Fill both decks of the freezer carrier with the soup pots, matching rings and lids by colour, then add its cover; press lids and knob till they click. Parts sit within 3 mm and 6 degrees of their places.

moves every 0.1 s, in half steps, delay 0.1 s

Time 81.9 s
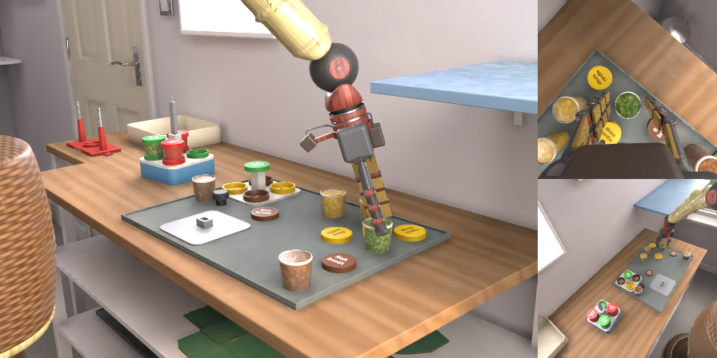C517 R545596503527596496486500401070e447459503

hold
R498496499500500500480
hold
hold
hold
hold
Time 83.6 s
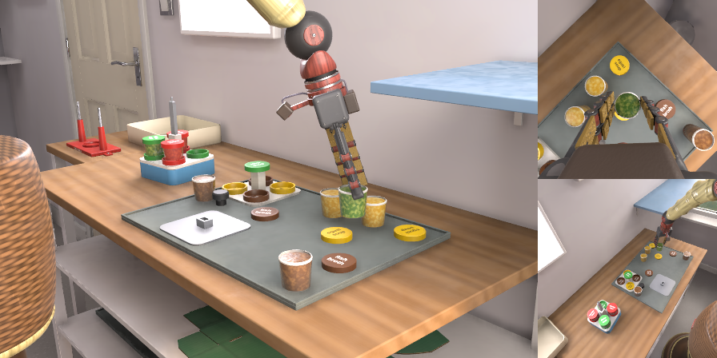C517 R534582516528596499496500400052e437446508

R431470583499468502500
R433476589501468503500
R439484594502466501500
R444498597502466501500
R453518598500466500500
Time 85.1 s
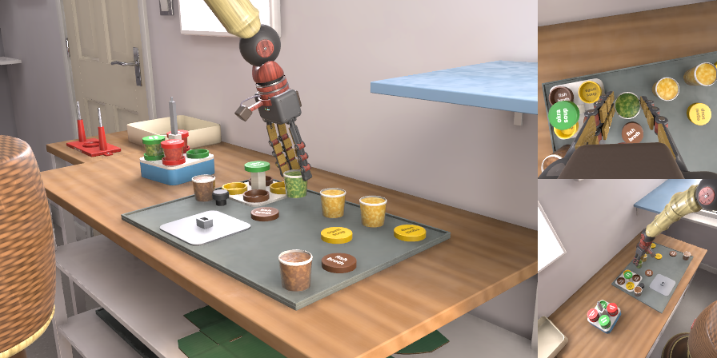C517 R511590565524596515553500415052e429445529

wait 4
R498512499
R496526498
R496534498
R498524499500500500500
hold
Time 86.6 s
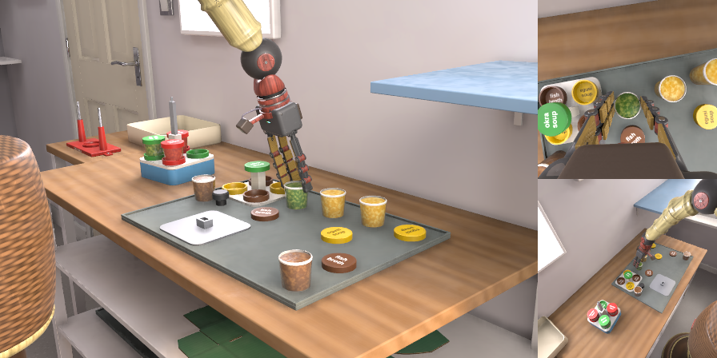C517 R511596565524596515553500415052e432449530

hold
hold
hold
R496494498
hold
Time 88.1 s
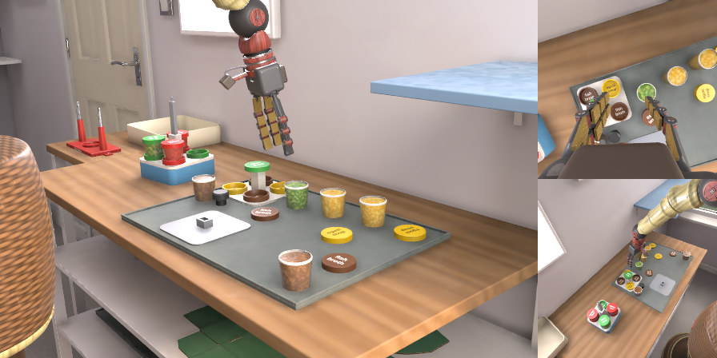C517 R502578576518598507537500407071e421438535

R457486545497534519500
R459488546499536518500
R461490542499532515500
R467492535499526513500
R479492522501518510500
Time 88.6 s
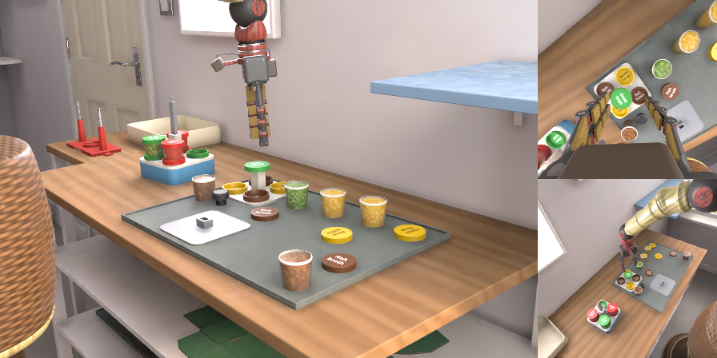C517 R493575587506600501510500401071e420439543

R491494509
R496498500501502503500
hold
hold
hold
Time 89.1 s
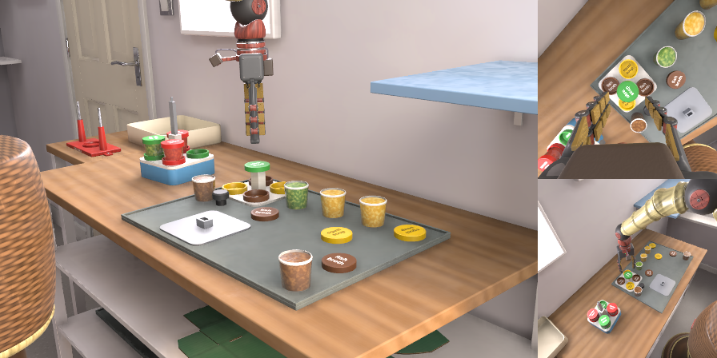C517 R489574591500600500500500400071e420440544

hold
R500496496
hold
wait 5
R499514497
R499532497
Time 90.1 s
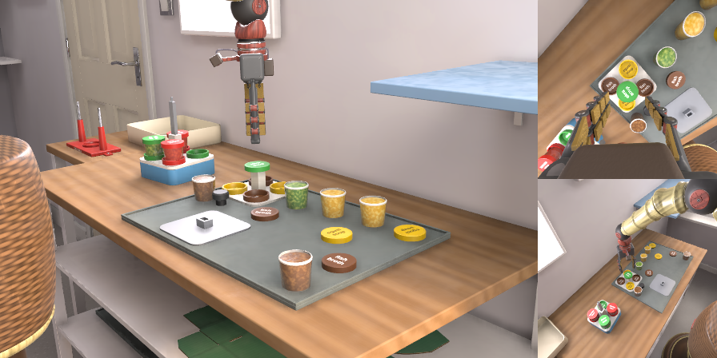C517 R489574591500600500500500400071e420440544

R499552497
R500554500
R498550499
R498538499
R499528497
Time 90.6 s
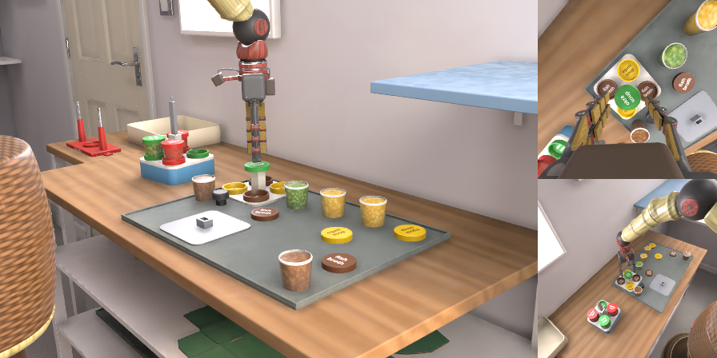C517 R490586591500600500500500400071e424446547

R497522496
R499510497
hold
hold
R498498499
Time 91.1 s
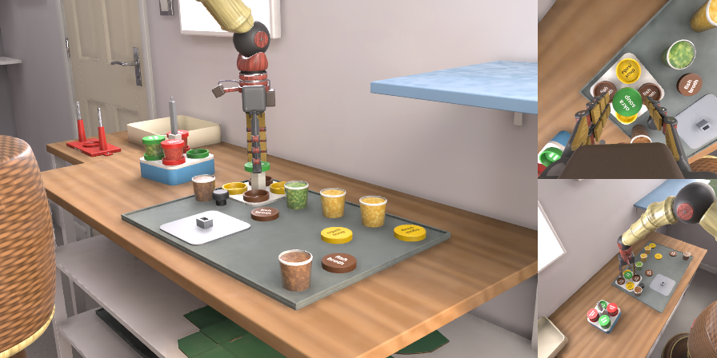C517 R490592591500600500500500400071e426449548

hold
hold
R499496497500500500460
R499496497500500500460e510500508
R499496497500500500460e510500508
Re508506507
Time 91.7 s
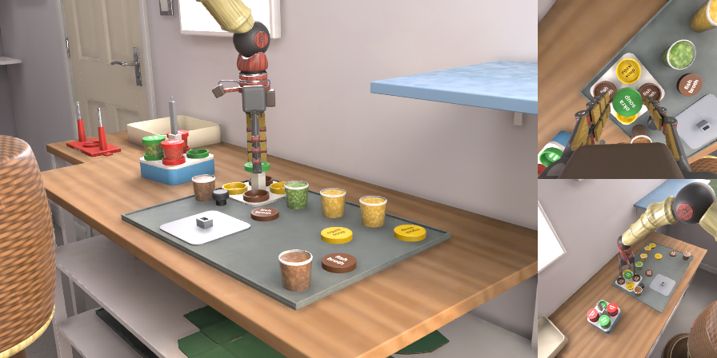C517 R490592591500600500500500400071e426449548

R498496499500500500460
R498496499500500500460
R498496499500500500490
R499496497500500500490
R499496497500500500490
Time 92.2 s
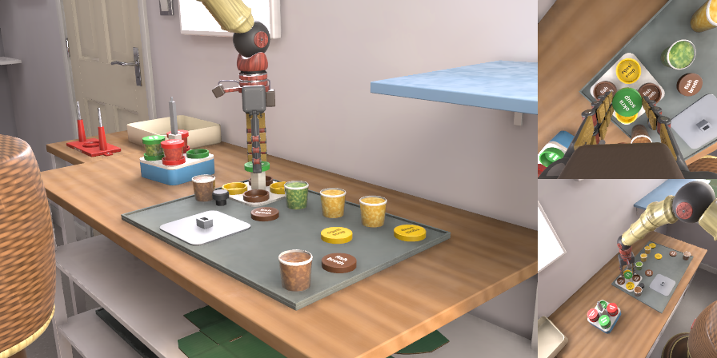C517 R490592591500600500500500400058e426449548

hold
R499494497
R501478494
R509460487
R531450464
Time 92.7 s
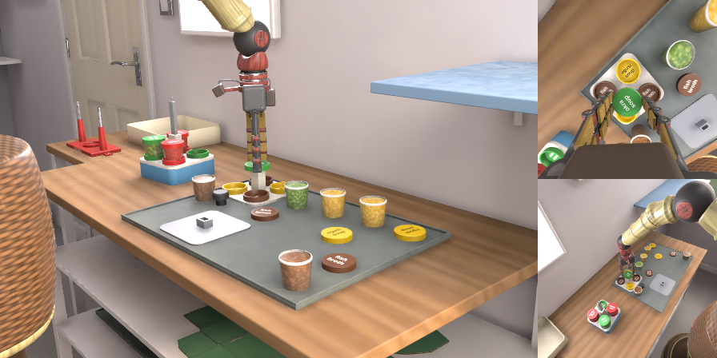C517 R490591591500600500500500400058e426448548

R552456439500502500500
R569468419500506500500
R575480413500508500500
R570488418500508500500
R561490431498506499500
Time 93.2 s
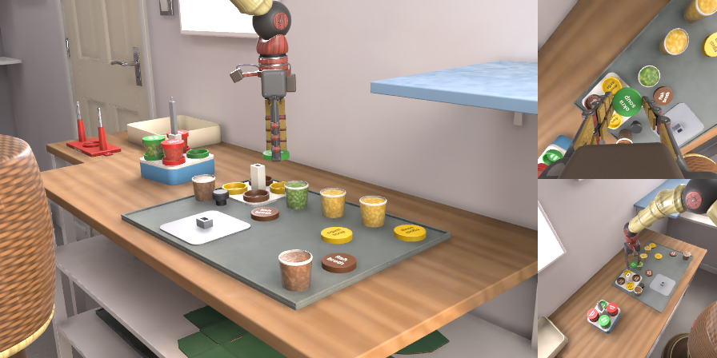C517 R503582576500600500496500400058e430445539

R544492449499504497500
R528494465
R512496482498502499500
hold
hold
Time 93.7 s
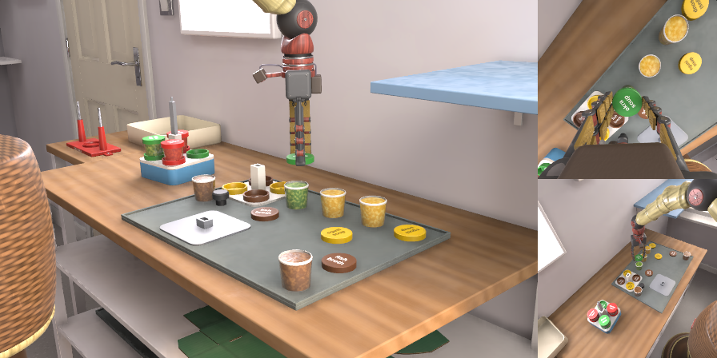C517 R514581564500600500493500400058e435448532

hold
hold
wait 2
R495494502
hold
hold
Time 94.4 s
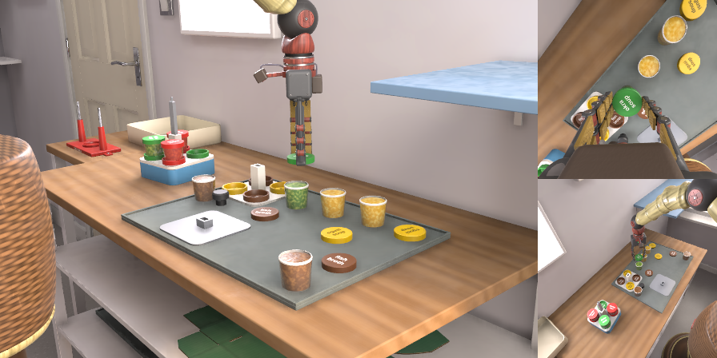C517 R514581564500600500493500400058e435448532

hold
hold
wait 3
R491512500
R486528501
R482544499
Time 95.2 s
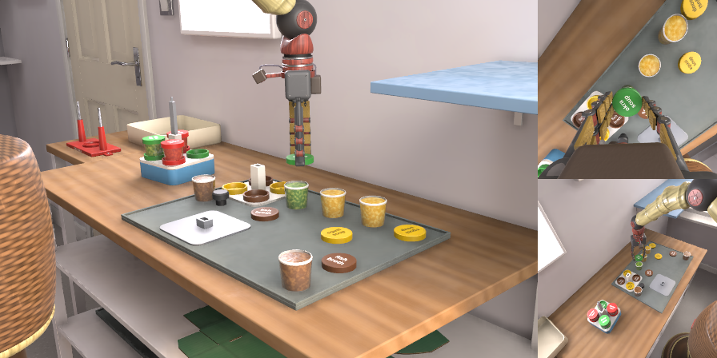C517 R513582564500600500493500400058e435448533

R487548499
R489544499
R496532500
R498518499
R498512499
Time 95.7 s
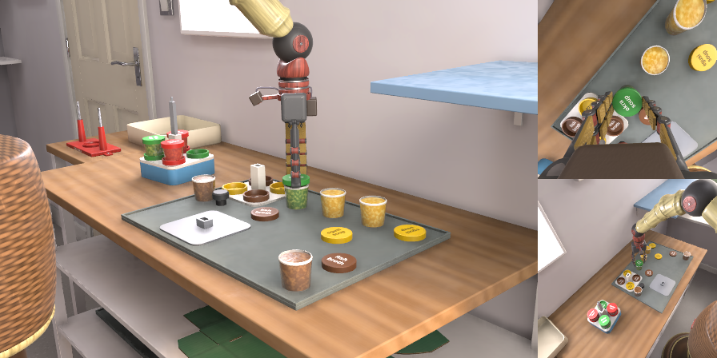C517 R511593565500600500493500400058e438453534

R497506501
hold
hold
hold
R496508498
R496518498
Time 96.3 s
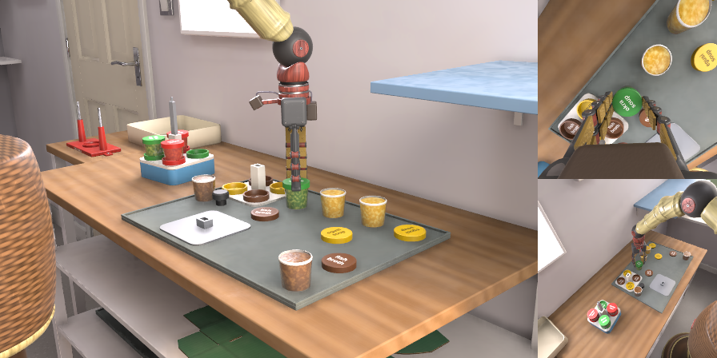C517 R511595565500600500493500400058e438454535

R496526498
R496530500
R496532500
hold
hold
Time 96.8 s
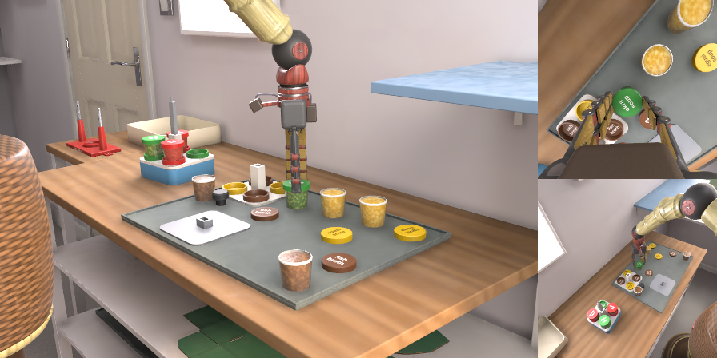C517 R511596564501600499493499400058e439457535

hold
hold
R496504500
R496480500
R491442504
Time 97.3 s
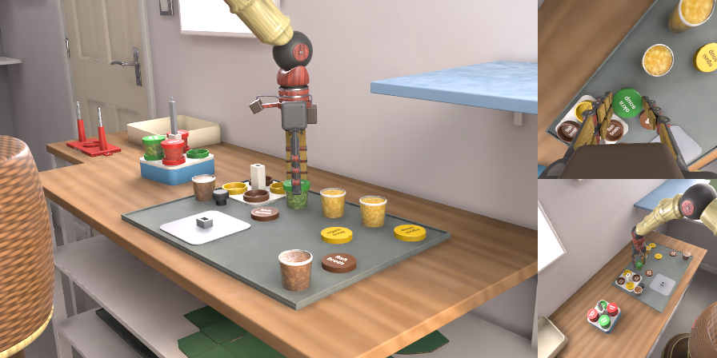C517 R511597565500600499493499400057e440457535

R484404512
R470392529
R453406547
R445432568
R440454581
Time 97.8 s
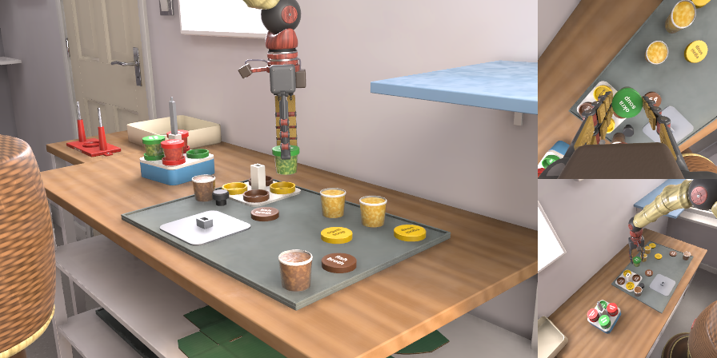C517 R505577572501600500493500400057e430444535

R435476590
R432484590
R430488587
R430488587
R430490587
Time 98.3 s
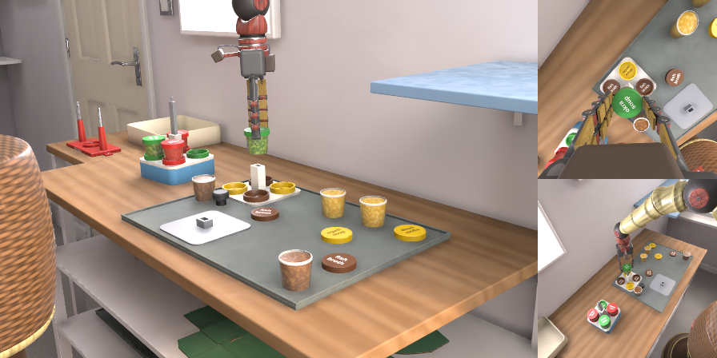C517 R489572594500600499493499400057e420439545

R431490588
R434490587
R434490587
R432490586
R432488586
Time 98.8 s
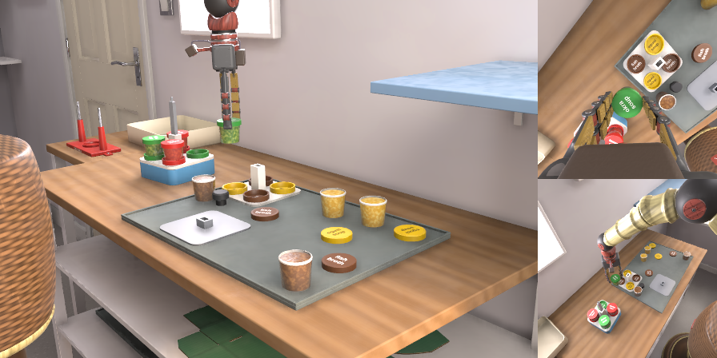C517 R471571617501600499493499400057e411439556

R431490583
R434490582
R442490573
R452490563
R464492544
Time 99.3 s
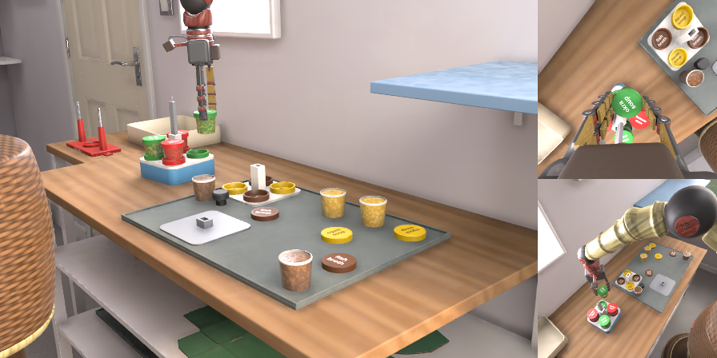C517 R455569638501600499493499400057e403441566

R475494529
R488494514
R494496503502500501500
hold
hold
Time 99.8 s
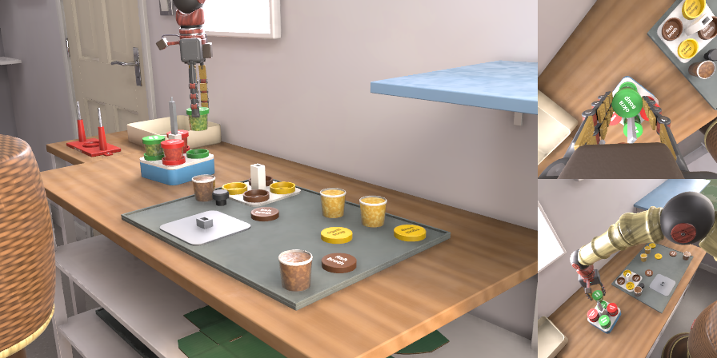C517 R451568644500600500493500400057e401442570

R500496496
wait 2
R501496494
hold
R501496494
hold
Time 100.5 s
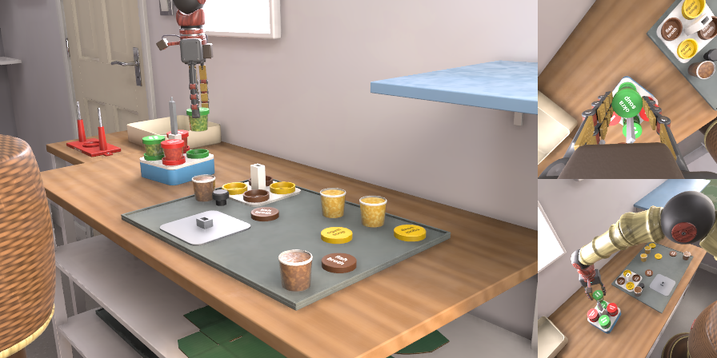C517 R451569643500600500493500400057e401442569

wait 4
R494514499
R487534499
R485556499
R489558499
R496550498
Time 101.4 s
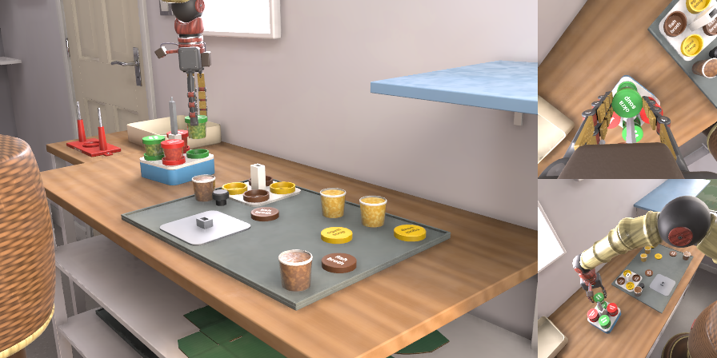C517 R449575644500600500493500400057e401445571

R497536496
R500526496
R500520496
R499512497
hold
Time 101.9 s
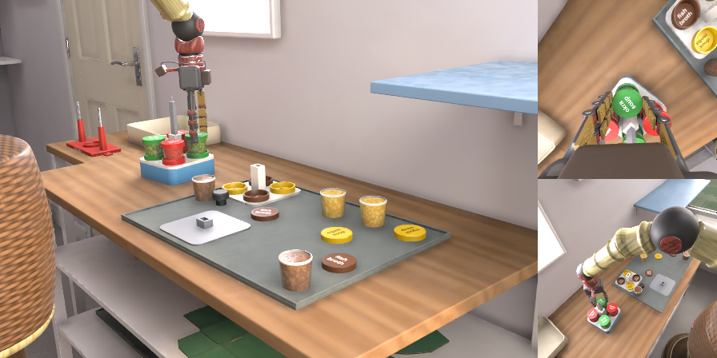C517 R449586644500600500493500400057e403451574

hold
R499500497502500501514
hold
hold
hold
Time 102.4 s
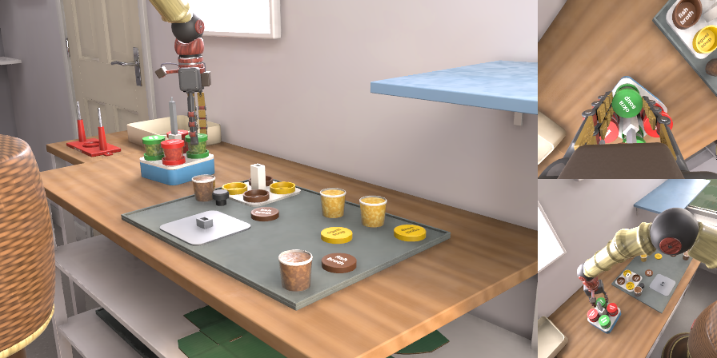C517 R449586644500600500493500400057e403451575

hold
hold
hold
hold
R500484496
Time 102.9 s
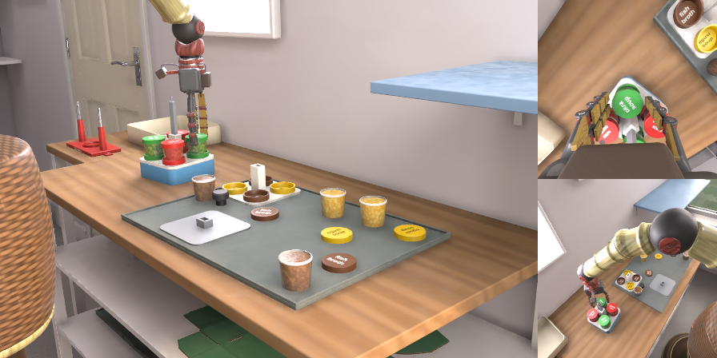C517 R449587644500600500493500400071e403451574

R501466494
R509444487
R521430470
R536432451500494500500
R549452431500484500500
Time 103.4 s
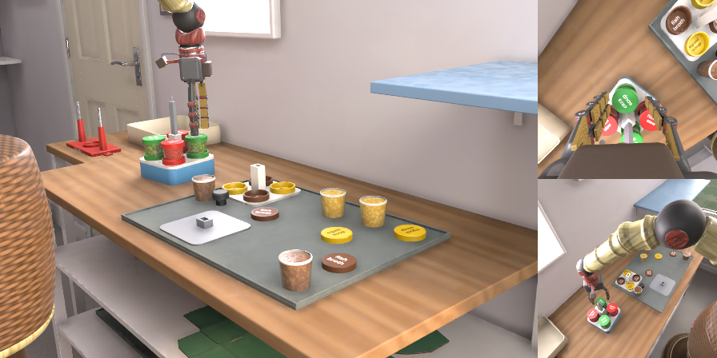C517 R451578642500600501493501400071e402445570

R558480420498474499500
R560498419498466499500
R559508421498464499500
R559512421500462500500
R559514418500462500500
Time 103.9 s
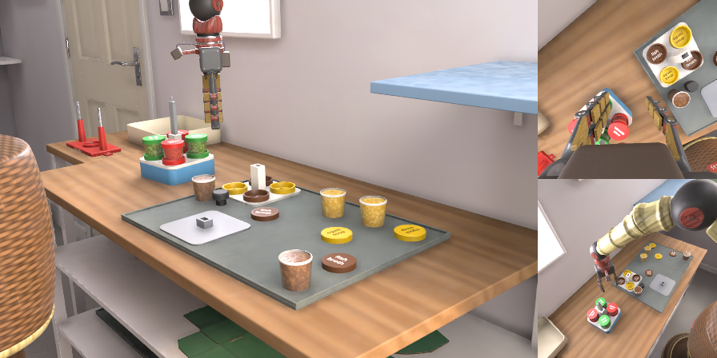C517 R465573623500600501515501401071e408440560

R560512419498462499500
R559512421498464499500
R559512421498462499500
R556512423498464499500
R550510429499468497500
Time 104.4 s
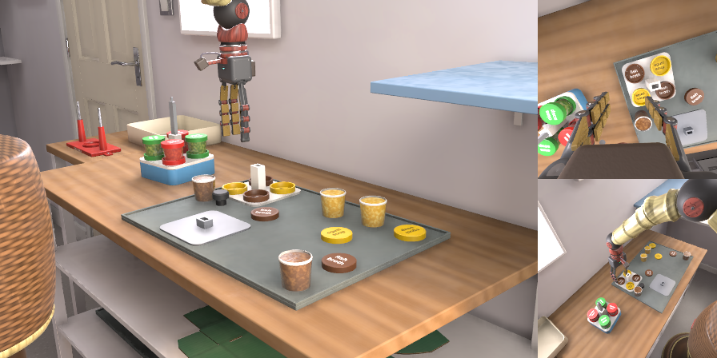C517 R480577604499600500547501412071e417441551

R541508442501474498500
R530506457500480500500
R518502476498488499500
R506500489
hold
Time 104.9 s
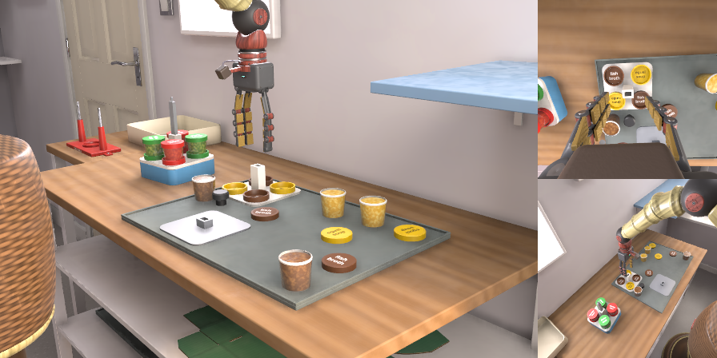C517 R490580591499600500564501423071e422443546

hold
hold
hold
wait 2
R497496501
hold
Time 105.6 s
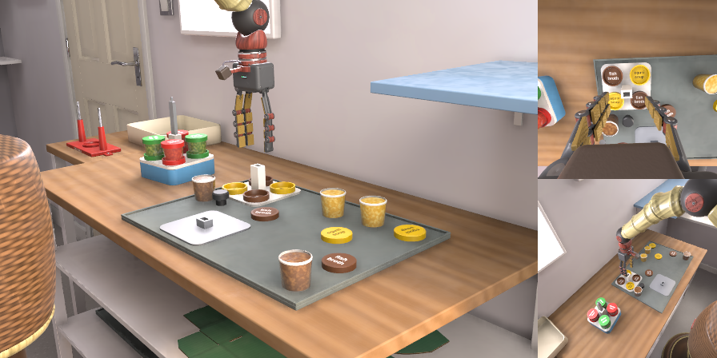C517 R490580591500600500565500424071e422442546

hold
hold
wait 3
R499518497500502500475
R501542498
R499562497
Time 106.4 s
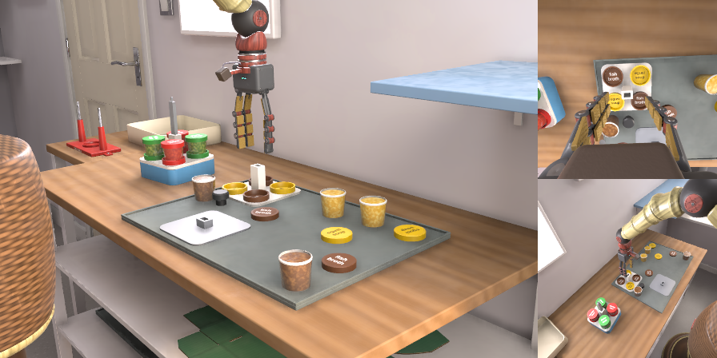C517 R490582591500600500564500423071e423443546

R500564500
R496554498
R496538498
R499514497
R497504496
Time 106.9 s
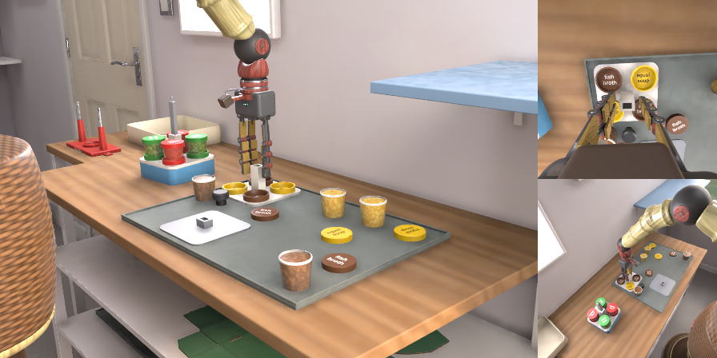C517 R490596591500600499564500423046e427452549

hold
hold
hold
R500496500502500501460
R500496500502500501460
R499496497500500500460
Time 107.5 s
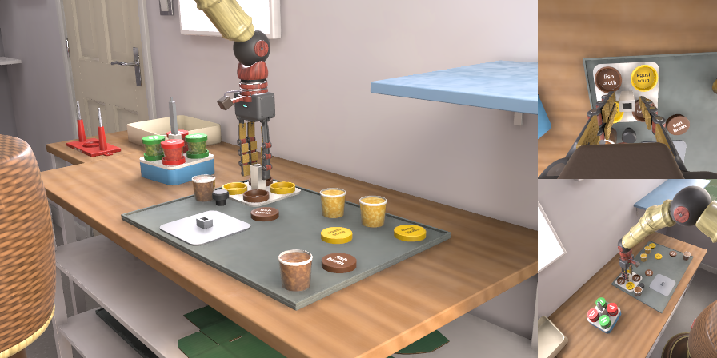C517 R490596591500600500564500423046e428452549

hold
R498496499501500498460
R498496499501500498465
R499496497500500500500
hold
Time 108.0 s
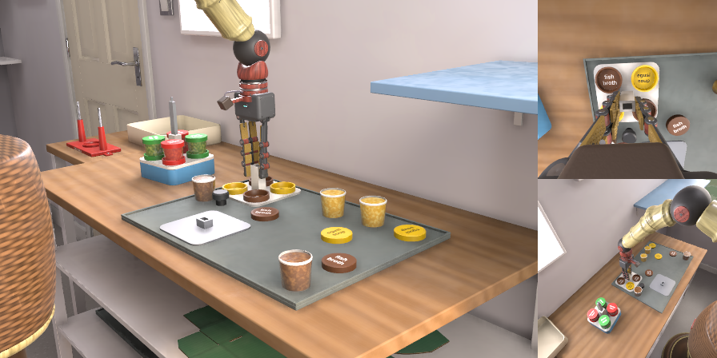C517 R490596591500600500564500423028e427452549

hold
hold
R498486499
R498466499
R497436501
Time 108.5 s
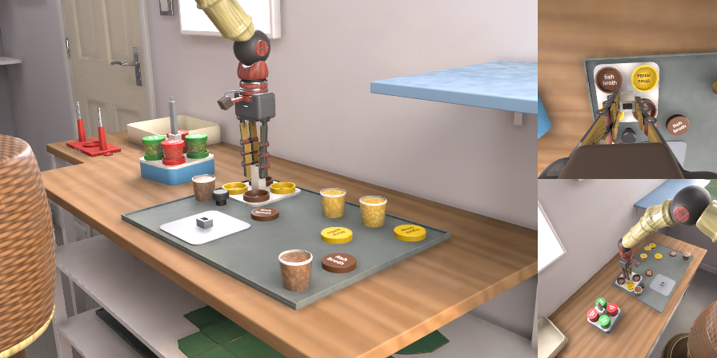C517 R490596591500600500564500423027e427452549

R494410503
R485394510
R475392521
R464398533
R454406543500498500500
